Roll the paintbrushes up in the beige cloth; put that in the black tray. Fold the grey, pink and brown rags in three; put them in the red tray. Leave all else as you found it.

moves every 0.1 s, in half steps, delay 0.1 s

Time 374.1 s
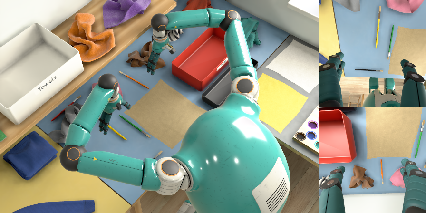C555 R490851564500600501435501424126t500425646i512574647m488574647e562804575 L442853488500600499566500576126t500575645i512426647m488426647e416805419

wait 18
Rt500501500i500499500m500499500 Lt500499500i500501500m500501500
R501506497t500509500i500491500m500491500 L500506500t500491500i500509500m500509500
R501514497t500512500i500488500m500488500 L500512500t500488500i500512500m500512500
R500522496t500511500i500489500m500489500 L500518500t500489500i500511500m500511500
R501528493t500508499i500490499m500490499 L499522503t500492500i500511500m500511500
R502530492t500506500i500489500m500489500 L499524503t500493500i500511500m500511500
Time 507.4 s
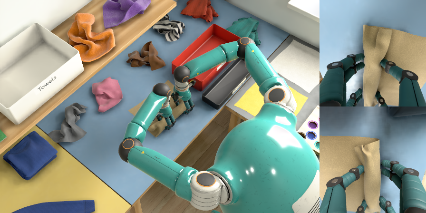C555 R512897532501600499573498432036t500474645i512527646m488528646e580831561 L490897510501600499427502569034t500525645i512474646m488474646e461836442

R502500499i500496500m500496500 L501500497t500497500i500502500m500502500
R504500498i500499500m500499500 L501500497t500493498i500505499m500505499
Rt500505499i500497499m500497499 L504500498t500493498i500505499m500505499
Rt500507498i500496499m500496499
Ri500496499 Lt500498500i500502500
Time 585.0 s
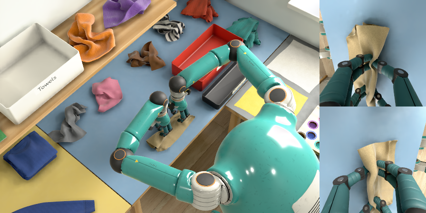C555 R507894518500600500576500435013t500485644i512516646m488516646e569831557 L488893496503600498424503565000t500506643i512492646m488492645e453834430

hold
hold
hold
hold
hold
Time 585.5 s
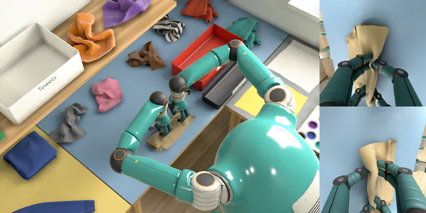C555 R507894518500600500576500435013t500485644i512516646m488516646e569831557 L488893496503600498424503565000t500506643i512492646m488492645e453834430

hold
hold
hold
hold
hold
hold
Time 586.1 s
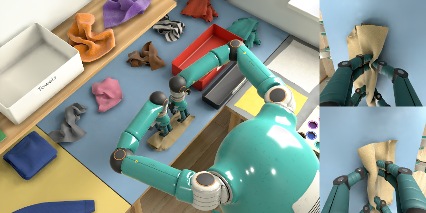C555 R507894518500600500576500435013t500485644i512516646m488516646e569831557 L488893496503600498424503565000t500506643i512492646m488492645e453834430

hold
hold
hold
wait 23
R500502500t500510496i500492497m500492497
R500504500t500503499i500497499m500497499
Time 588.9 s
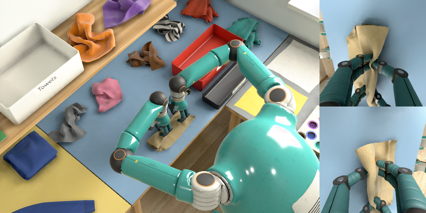C555 R507894518500600500576500435013t500485644i512516646m488516646e569831557 L488893496503600498424503565000t500506643i512492646m488492645e453834430

R500504500t500495501i500503501m500503501
Rt500493501i500505501m500505501 L500504500
Rt500493501i500505501m500505501
hold
Rt500498500m500501500
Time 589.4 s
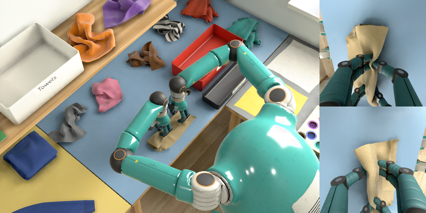C555 R507895518500600500576500435025t500478645i512520647m488520647e569831557 L488893496503600498424503565000t500506643i512492645m488492645e453834430

hold
R500496500
R500490500i500499500
R500488500t500503499i500497499m500497499
R500490500t500502501i500499500m500499500
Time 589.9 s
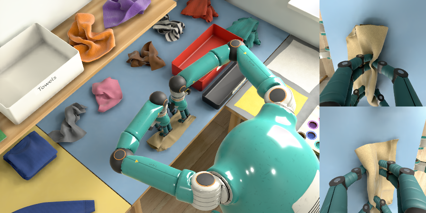C555 R507893518500600500576500435025t500478645i512520647m488520646e569830557 L488893496503600498424503565000t500506643i512492645m488492645e453834430

R498494501t500502499i500498499m500497499
Rt500505499i500495499m500495499
Rt500505498
R500500500t500505499i500495499m500496499
Rt500508498i500493498m500493498
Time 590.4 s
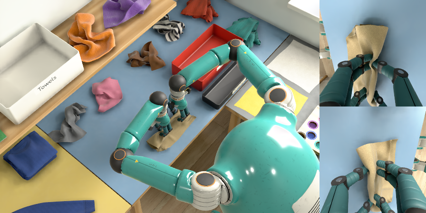C555 R507892518500600500576500435015t500484644i512515645m488516645e569830557 L488893496503600498424503565000t500506643i512492645m488492645e453834430

R500498500t500508497i500493498m500492498
Rt500506499
Rt500502500i500498500m500497500
Rt500502500i500498500m500497500
Rt500503499i500497499m500496499
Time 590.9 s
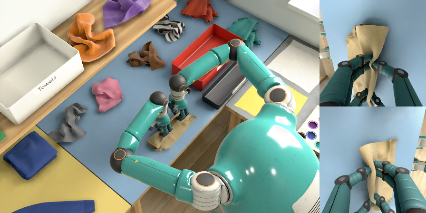C555 R507892518500600500576500435001t500491642i512509644m488509644e569829557 L488893496503600498424503565000t500506643i512492645m488492645e453834430

Rt500505499i500496499m500495499
Rt500505498i500495499
Rt500506498i500495499m500495498
Ri500494499m500494498
hold
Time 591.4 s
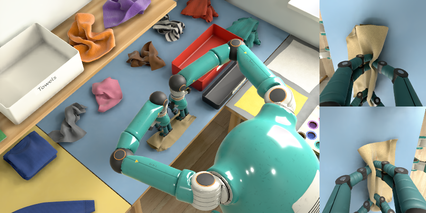C555 R507892518500600500576500435000t500491643i512508645m488507644e569829557 L488893496503600498424503565000t500506643i512492645m488492645e453834430

Rt500507497i500494498
Rm500494498
Rt500508497
hold
Ri500494498
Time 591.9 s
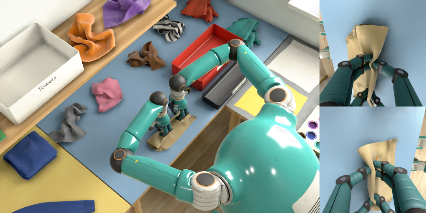C555 R507892518500600500576500435000t500491643i512507645m488507645e569829557 L488893496502600498424503565000t500506643i512492645m488492645e453834430

hold
hold
Rt500508496i500493497
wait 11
R500498500 L500498500t500492497i500506498m500506498
R500494500 L500494500
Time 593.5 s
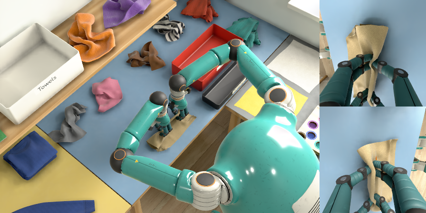C555 R507892518500600500576500435000t500491643i512507645m488507645e569829557 L488893496503600498424503565000t500506643i512492645m488492645e453834430

R500488500500502500500 L500488500501500502500t500492496i500507497
R500484500 L500484500504500503500t500491496m500507497
R500482500 L500482500
R498482501 L498482501501500502500
R496484502m500494498 L496482502i500508497
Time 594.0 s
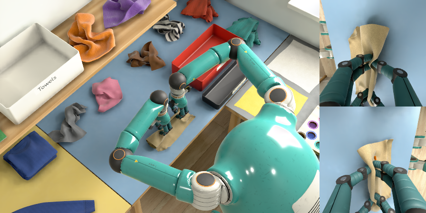C555 R506888518500600500575500434000t500491643i512507645m488507645e569827557 L488889496501600500424501565000t500505643i512492646m488492645e453832430

R496484505 L496484502
R496484505 L495484503
R496484505t500509496m500493497 L496484505
R496484505 L496484505
R496484505 L496484505
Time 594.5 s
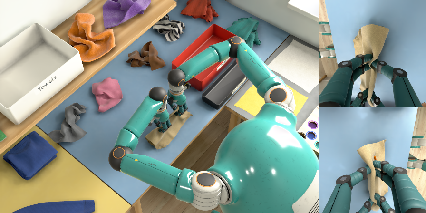C555 R505883519500600500575500434000t500491644i512507645m488507645e569825557 L487885497501600500424501565000t500506644i512492646m488492645e453830430

R496484505 L494484506
R495484503 L494484506
R495484503 L496484505
R496484505 L496484505501500502500
R494486506 L494484506
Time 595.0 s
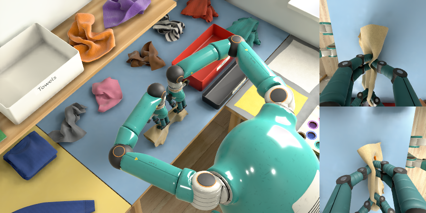C555 R504879520500600500575500434000t500491644i512507645m488506645e568823557 L485881498500600500424501565000t500505644i512492646m488492645e453827431

R494486506 L493486504
R492488507 L491488505
R490490508 L490490508
R489492508 L490492510
R488492511 L488494511
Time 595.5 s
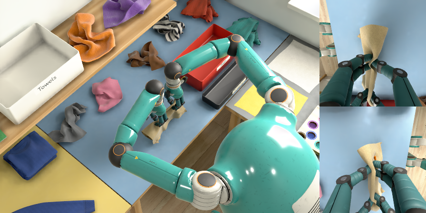C555 R502876522500600500575500434000t500491644i512507645m488506645e567822556 L483877500500600500424500565000t500506644i512492646m488492645e453826432

R488494511 L488494511
R488494511 L487494509
R489494508 L487494509
R489494508 L488494511
R491496509 L491494509
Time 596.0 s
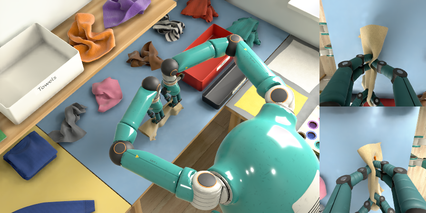C555 R498874525501600500575500434000t500491644i512507645m488506645e565821556 L479876503500600500424500565000t500505644i512492646m488492645e454825433

R492498507 L494496506
R495498503
hold
hold
hold
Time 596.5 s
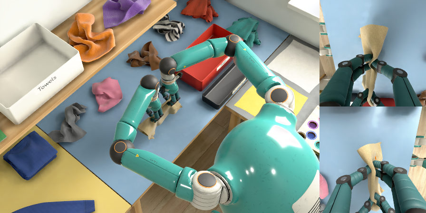C555 R497874526500600500575500434000t500491644i512507645m488506645e565821555 L479875504500600500424500565000t500505644i512492646m488492645e454824434

hold
hold
hold
hold
hold
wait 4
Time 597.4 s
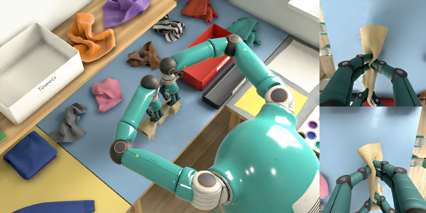C555 R497874526500600500575500434000t500491644i512507645m488506645e565821555 L479875504500600500424500565000t500505644i512492646m488492645e454824434

hold
hold
hold
hold
hold
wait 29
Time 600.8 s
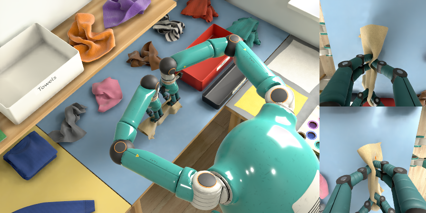C555 R497874526500600500575500434000t500491644i512507645m488506645e565821555 L479875504500600500424500565000t500505644i512492646m488492645e454824434

hold
R497496504500496500500 L501496502500496500500
R496492509500492500500 L500490504500492500500
R493486513500488500500 L501484506500488500500
R491482516501484502500 L503482505500484500500
R489482517501482502500 L504480507500484500500
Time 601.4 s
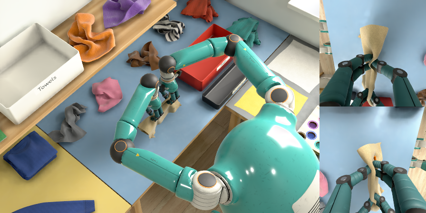C555 R496872528500600500580500440000t500491644i512507645m488506645e564819555 L479873505500600500420500560000t500505644i512492646m488492645e455823435

R489482517500482500500 L504480507500482500500
R488482516500482500500 L504482507500482500500
R488480516500482500500 L504482507500482500500
R488480516500482500500 L505480509500482500500
R488482516500482500500 L505480509500482500500
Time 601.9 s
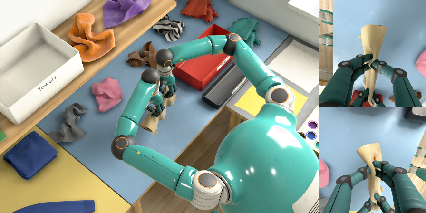C555 R493867532500600500589500454000t500491644i512507645m488506645e563817554 L480868507500600500411500546000t500505644i512492646m488492645e456820437

R488482516500482500500 L505482509499482498500
R488482516501482502500 L503482510500482500500e507482508
R487482514501482502500 L503482510500482500500
R487480514500482500500 L505482509500482500500
R487482514500482500500 L505482509500482500500
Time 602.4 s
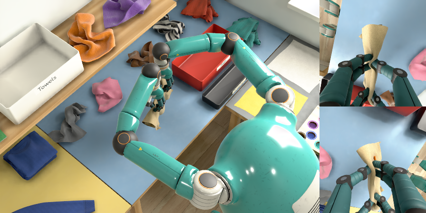C555 R490862536500600500595500470000t500491644i512507645m488506645e561815553 L481863509500600499405500530000t500505644i512492646m488493645e458816440

R487482514500482500500 L506480511500482500500
R487482514500482500500 L506480511500482500500
R487480514501484502500 L504482511500482500500
R491484512501486502500 L502486508500486500500
R493490508500490500500 L503490505500490500500
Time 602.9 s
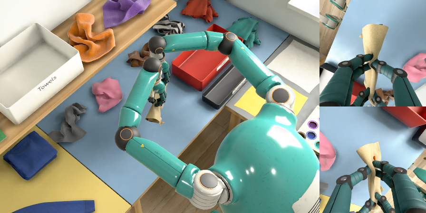C555 R486857540500600500599500486000t500491644i512507645m488506645e558812551 L482858512500600500401500514000t500505644i512492646m488493645e460813442

hold
R498498501
hold
hold
hold
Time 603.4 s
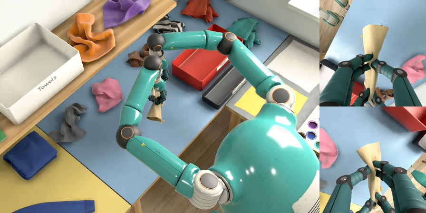C555 R486856541500600500599500489000t500491644i512507645m488506645e558812550 L482857513500600500401500511000t500505644i512492646m488493645e461813443

L500498500
B500500495
B500500484
B500500470
B500500457
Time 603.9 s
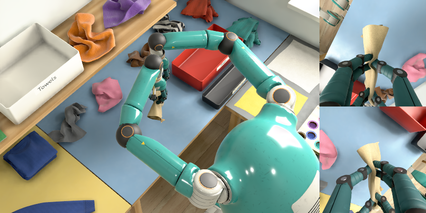C555 R489856544500600500599500486000t500491644i512507645m488506645e564812551 L485857515500600500401500514000t500505644i512492646m488493645e462813448

B500500446
B500500438
B500500431
B500500426
R500500500 B500500424
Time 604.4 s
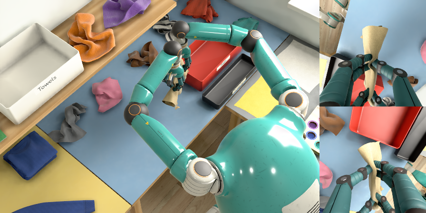C555 R522856563500600500592500462000t500491644i512507645m488506645e594812552 L511857537500600499408500538000t500505644i512492646m488493645e471813476

L500500500 B500500426
B500500430
B500500435
B500500443
B500500454
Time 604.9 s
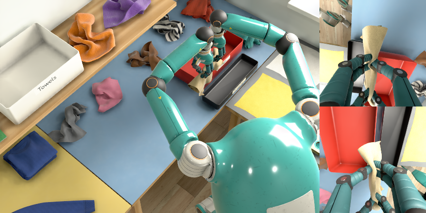C555 R557856573500600500581500441000t500491644i512507645m488506645e626812544 L539857550500600499419500559000t500505644i512492646m488493645e488813502

B500500466
B500500479
hold
hold
B500500500
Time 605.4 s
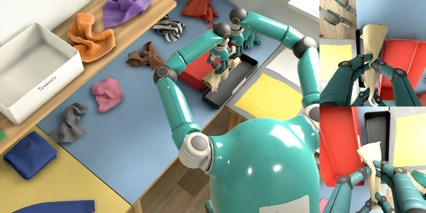C555 R570856575500600500575500434000t500491644i512507645m488506645e634812541 L551857553500600500425500566000t500505644i512492646m488493645e493813509

hold
hold
hold
hold
hold
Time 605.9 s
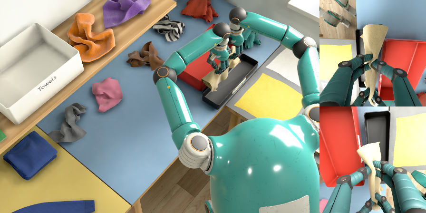C555 R570856575500600500575500434000t500491644i512507645m488506645e635812541 L551857554500600500425500566000t500505644i512492646m488493645e493813509

hold
hold
hold
hold
hold
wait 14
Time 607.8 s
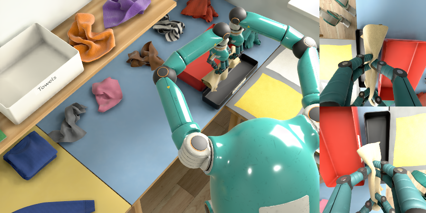C555 R570856575500600500575500434000t500491644i512507645m488506645e635812541 L551857554500600500425500566000t500505644i512492646m488493645e493813509

hold
hold
hold
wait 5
R502504504 L502504504
R507510508 L507510508
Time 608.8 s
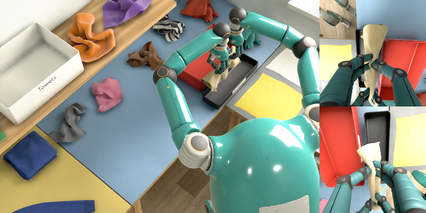C555 R570856575500600500575500434000t500491644i512507645m488506645e635812541 L551857554500600500425500566000t500505644i512492646m488493645e494813509

R509518513 L510518510
R512522514 L512522514
R513524516 L511524517
R512524518 L513524516
R511524517 L513524516
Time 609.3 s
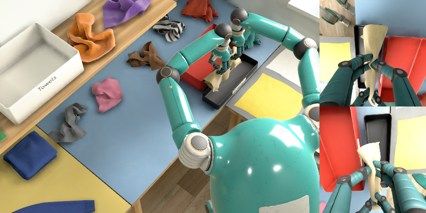C555 R573861579500600500575500434000t500491644i512507645m488506645e636815541 L554862557500600499425500566000t500505644i512492646m488493645e498816510

R513522516 L513524516
R513522516 L513522516
R511524517 L513522516
R510524515 L512524514
R508524511 L511526512
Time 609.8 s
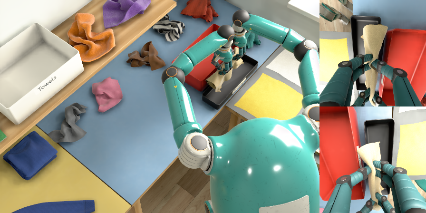C555 R576867583500600500575500434000t500491644i512507645m488506645e637818541 L557869561500600499425500566000t500505644i512492646m488493645e503819512

R507526508 L507526508
R503530505 L503528505502498499500
R501530502 L501530502
R500530500 L502530499
R500524500 L502524499
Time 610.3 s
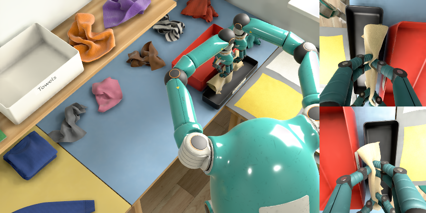C555 R578875584500600500575500434000t500491644i512507645m488506645e638822541 L559876563500600500424500565000t500505644i512492646m488493645e504823512

R500518500 L500518500
hold
L500502500
R500500500
hold
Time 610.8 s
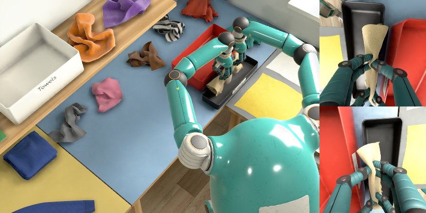C555 R578878585500600500575500434000t500491644i512506645m488506645e638823541 L559880563500600500424500565000t500505644i512492646m488493645e504824512

hold
hold
hold
R500502500 L500502500
R500504500 L500504500
R500506500500498500500 L500506500
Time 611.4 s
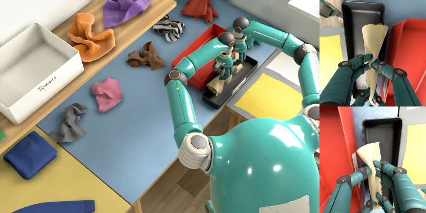C555 R578879585500600500575500434000t500491644i512506645m488506645e638823541 L559880563500600500424500565000t500505644i512492646m488493645e504824512

R500508500 L500508500
R500510500 L500510500
R500512500 L500510500
R499510498 L502510499499502503500
R499510498 L502512499
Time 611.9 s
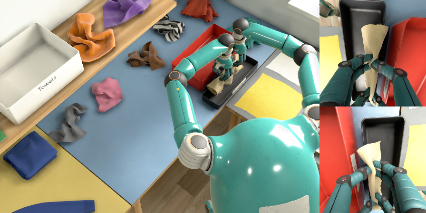C555 R578881585500600500576500435000t500491644i512506645m488506645e638825541 L559882563500600500424500565000t500505644i512492646m488493645e504826512

R502510499 L502510499500500500500
R504510498 L501508497
R504506495 L504506495
R506506494 L506506494
R508506493 L508506493
